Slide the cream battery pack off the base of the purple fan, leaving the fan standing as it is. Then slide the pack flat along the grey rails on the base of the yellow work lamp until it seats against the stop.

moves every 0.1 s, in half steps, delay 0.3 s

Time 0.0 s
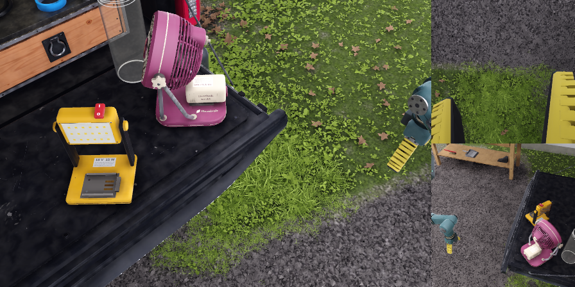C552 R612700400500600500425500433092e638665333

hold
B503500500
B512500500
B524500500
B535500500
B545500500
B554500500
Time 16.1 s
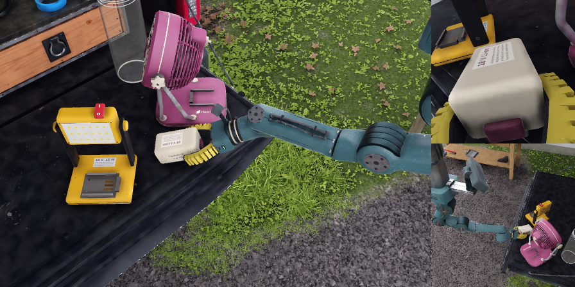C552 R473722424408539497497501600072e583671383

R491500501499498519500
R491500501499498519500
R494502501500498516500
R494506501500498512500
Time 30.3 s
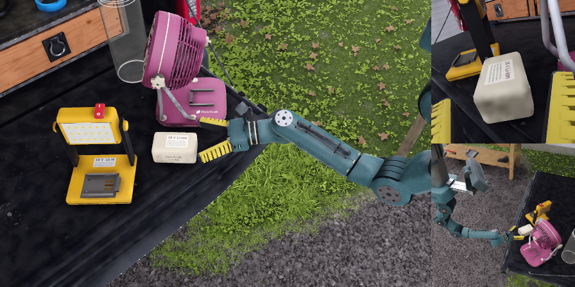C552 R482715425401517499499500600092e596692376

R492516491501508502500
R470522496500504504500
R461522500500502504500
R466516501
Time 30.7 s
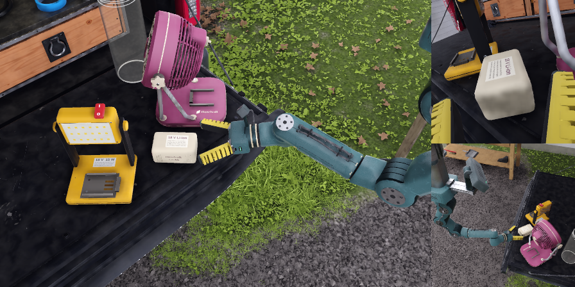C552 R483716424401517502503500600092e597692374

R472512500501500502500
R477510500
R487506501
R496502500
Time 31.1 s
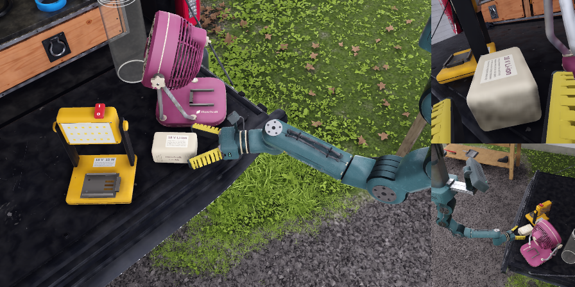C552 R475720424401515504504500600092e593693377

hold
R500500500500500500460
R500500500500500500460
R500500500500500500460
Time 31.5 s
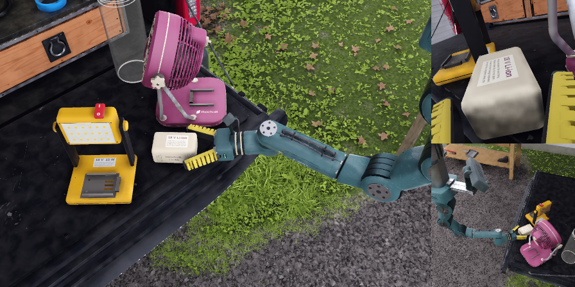C552 R473721424401514504504500600092e590693379

R500500500500500500460
R500500500498500501490
R501500502500500500490
R501500502500500500490
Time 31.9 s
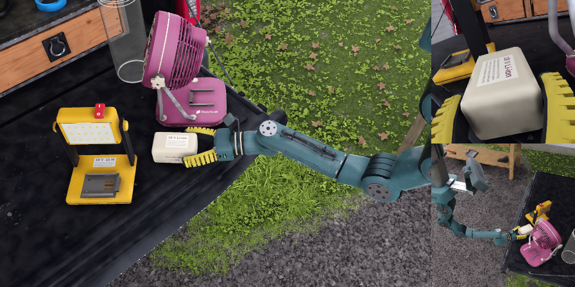C552 R473721424401514504504500600074e590693379

R500500500500500500490
hold
hold
hold
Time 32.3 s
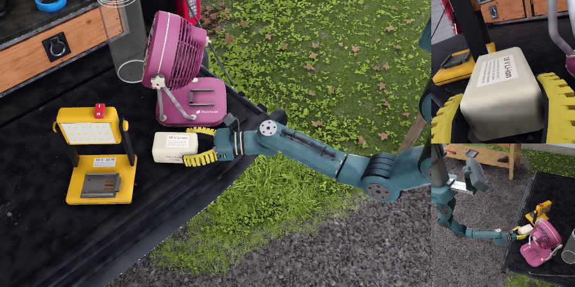C552 R473721424401514504504500600072e590693379

hold
R503488501
R504478500498500501500
R503470501
R500472500
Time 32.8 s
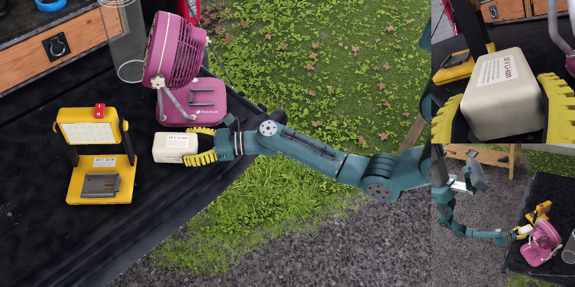C552 R473721424401514504504500600072e590693379

R498480501
R500492500
hold
R500496500502500503500
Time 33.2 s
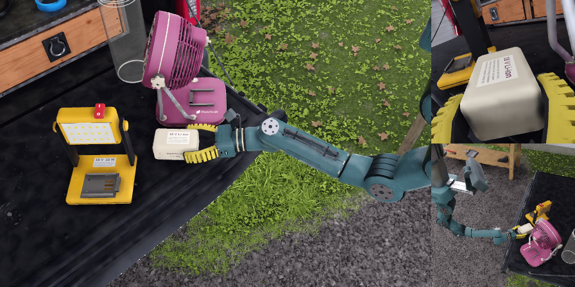C552 R474717424401514504504500600072e591692378

R498498501
R498498501
R499496498
R500488488
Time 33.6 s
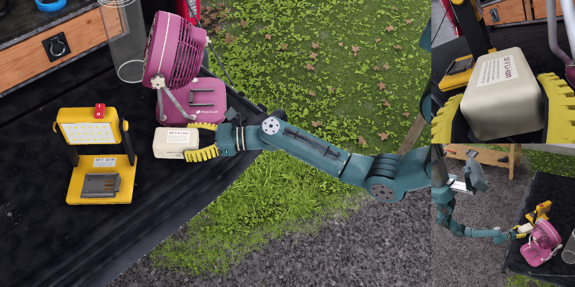C552 R474716424401514504504500600072e592692378

R499478475500498500500
R497460458500494500500
R495448443501492502500
R490438427
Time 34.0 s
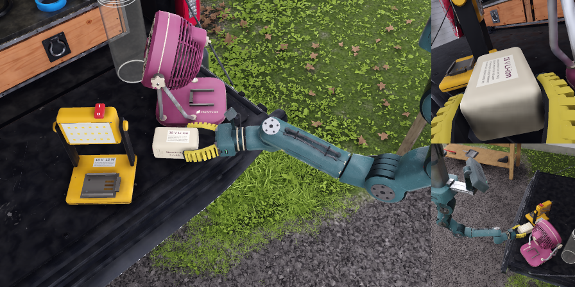C552 R474715423401513504504500600072e592692377

R484438417499496503500
R473438416
R459442424
R441456446
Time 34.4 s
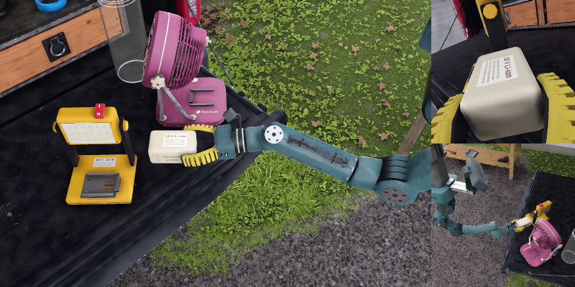C552 R473705411401514500500499600072e596689374

R429472469
R437484488
R456490495
R479496500501500502500
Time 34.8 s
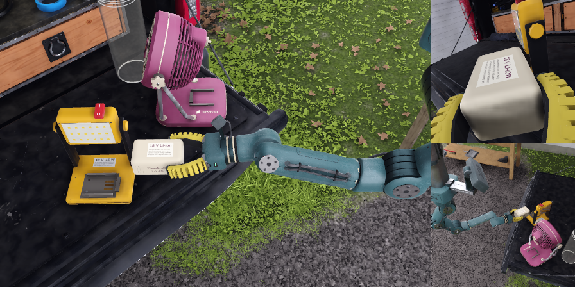C552 R465694396401513499499500600072e594682374

hold
hold
hold
hold
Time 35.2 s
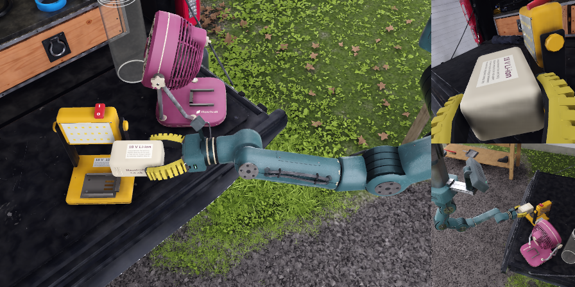C552 R455692394401513498498499600072e585681375

hold
R500504500
R500516500
R500520500e500514500
R498520501e500522500
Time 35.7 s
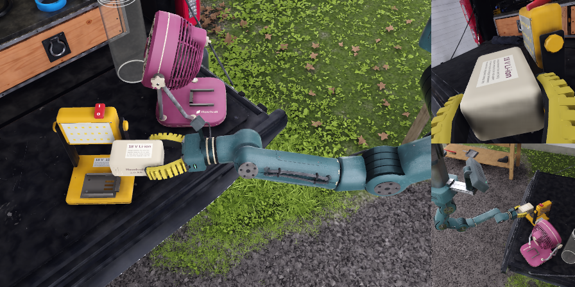C552 R455692394401513498498499600072e585681375

R498520501e500526500
R500520500e500524500
R500518500e503514501
Re500512500
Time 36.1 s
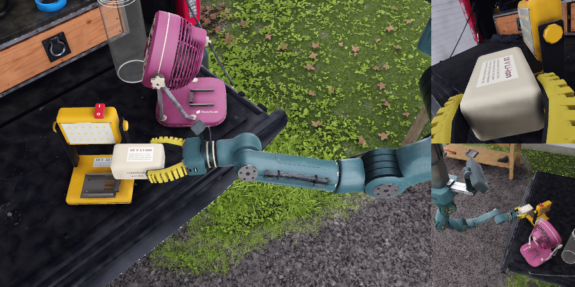C552 R455696394401513498498499600072e585684375

R498510501
R499508498
hold
hold
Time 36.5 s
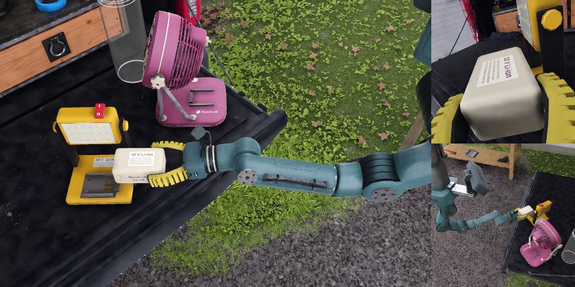C552 R455700394401512499498499600072e585687375

hold
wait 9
R487502498
R473506497500500500500
R455508494
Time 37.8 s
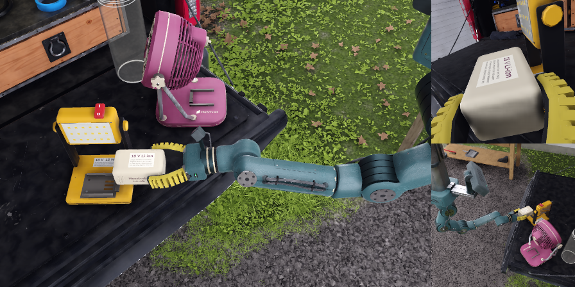C552 R455701394401513498498499600072e585688375

R441510494501500497500
R429508497
R421502499
R419500500
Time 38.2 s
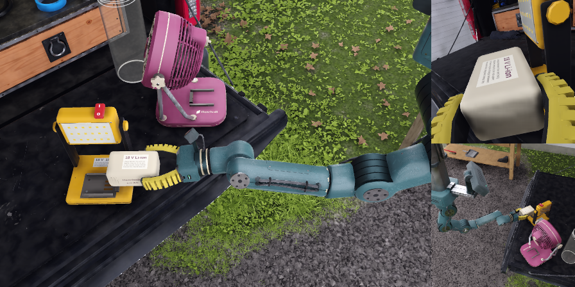C552 R449703393401513498498499600072e579688375

R419500500
R421502504
R425506506
R431506508
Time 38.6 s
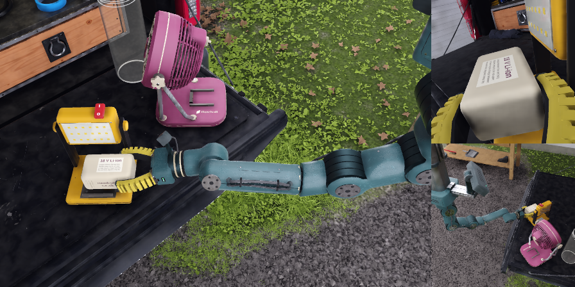C552 R433705393401514498498499600072e563684376

R437504506
R450502506
R466502506
R483502503
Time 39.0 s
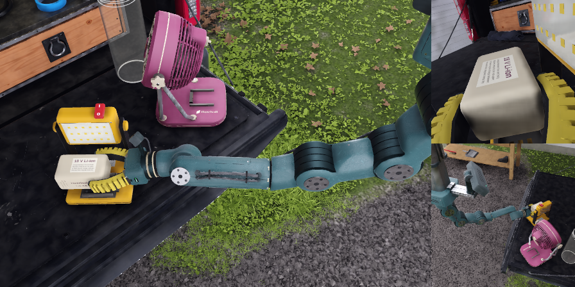C552 R417706394401514499498499600072e546679377

hold
hold
hold
R500510500
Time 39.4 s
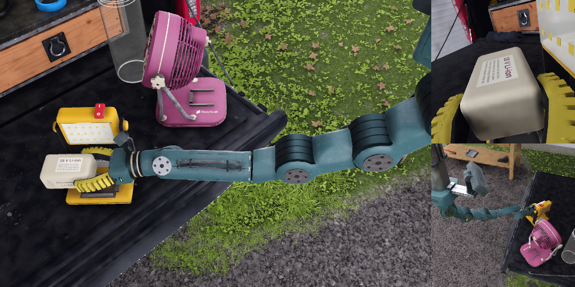C552 R409706395401514499498499600072e537675379

R500522500
R503526501
R503520501
R507514500
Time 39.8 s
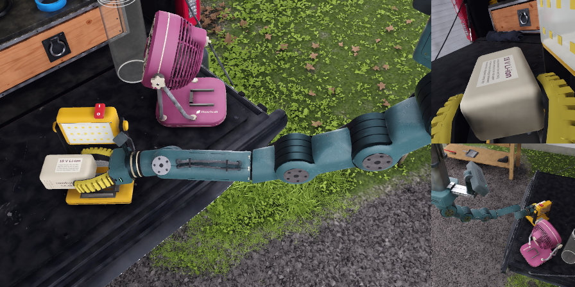C552 R409708395401514499498499600072e537675379

R514508501
R528506500
R538502499499500503500
R543498498
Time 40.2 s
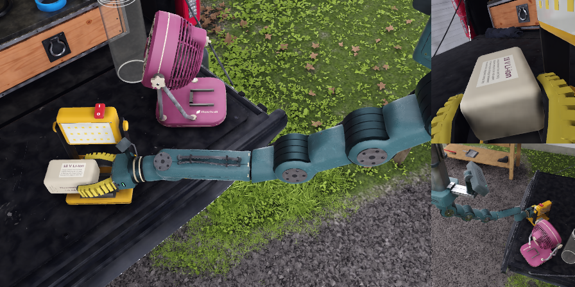C552 R410712395401514499498499600072e537677380

R543496498
R534494499e540528493
R525496499e529522495
R518496499e523516496
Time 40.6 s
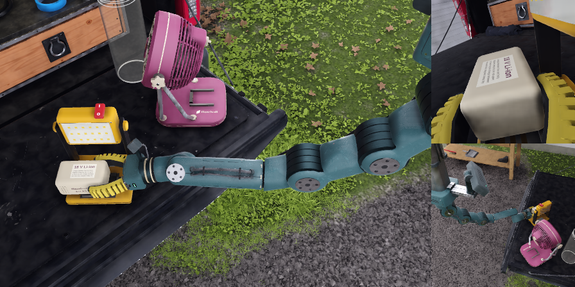C552 R417714395401514498498499600072e546684379

R516496500e520514498
R510498501
hold
R503500501
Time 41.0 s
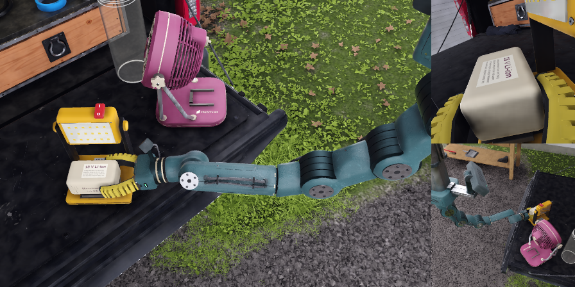C552 R424713395401514498498499600072e553688377

hold
R503502501502500499510
hold
hold
R502504499499500498500
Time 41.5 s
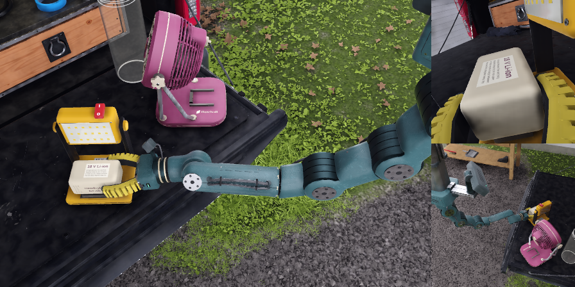C552 R425713395401513498498499600072e554689377

R500502500
R502498499499500503500
R505492501499500505500
R507482500498500508500
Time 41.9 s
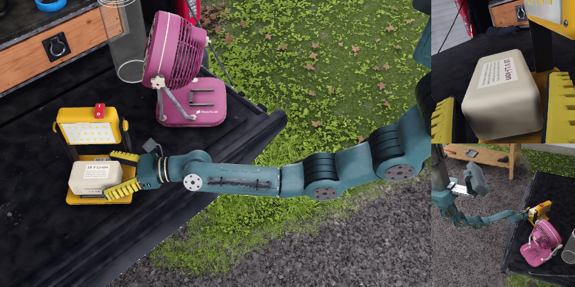C552 R425713395401514498498499600088e554689377

R506474499498500508500
R503468498500500507500
R502468499500500504500
R499472498500500504500
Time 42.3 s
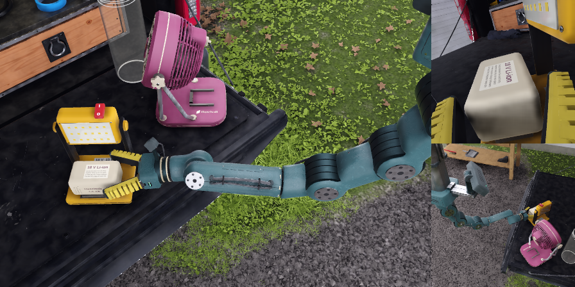C552 R426711395401510498498500600088e556691377

R499480498
R494486497
R487494498
R488496500
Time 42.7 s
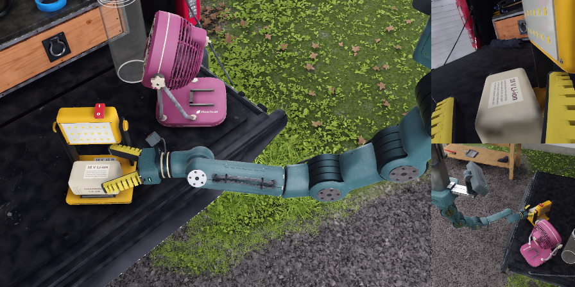C552 R426705395400506498498500600088e557691377

R494496501502500499500
hold
R497496499500500500460
R497496499500500500460
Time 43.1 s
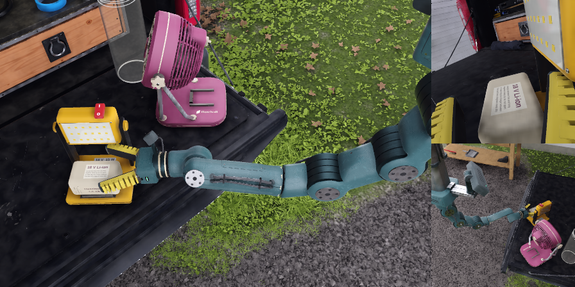C552 R425703394400506499499500600088e556690377

R497498499502498499460
R497498499502498499460
R500502500
hold
